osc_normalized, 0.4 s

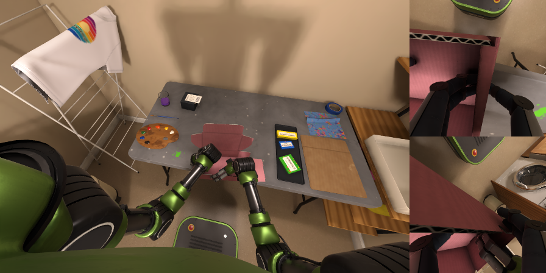R 422 5 794, -18 60 -78, -78 40 49, 64, tips 0 -34 143, 12 42 146, -12 52 146. L 457 115 780, 15 -4 -99, -14 99 -6, 4, tips 0 15 142, 12 -6 141, -12 -6 142. Base. Camera 100 16 1650, 54 11 -83, 21 -98 0

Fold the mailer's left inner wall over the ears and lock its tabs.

[0.000, -0.002, 0.000, 0.000, 0.000, 0.000, -0.14, 0.000, 0.000, 0.000, 0.000, 0.000, 0.000, 0.000, 0.000, 0.000, -0.002, 0.015, 0.004, -0.022, -0.001, -0.003, 1.00, 0.000, -0.009, -0.005, 0.000, 0.020, -0.015, 0.000, 0.018, -0.005, 0.000, 0.000, 0.000]
